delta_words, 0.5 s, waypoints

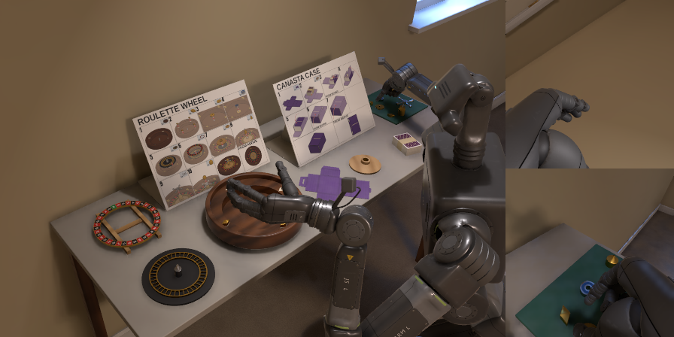R 527 986 1806, -40 88 24, 51 1 86, 13, tips 15 27 124, 15 66 126, 6 43 74, -10 40 66, -21 39 59. L 13 630 813, -53 -14 84, 85 -3 53, 96, tips 15 12 123, 21 -106 124, 4 -106 125, -13 -107 122, -28 -104 102. Base. Camera 1824, 0 60 80, 100 -1 0

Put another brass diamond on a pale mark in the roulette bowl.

R left 23 down 33 away 17 tipaway 0t500500500i500500500m500500500r500500501l500500500 L right 0 tipaway 0 B500500500
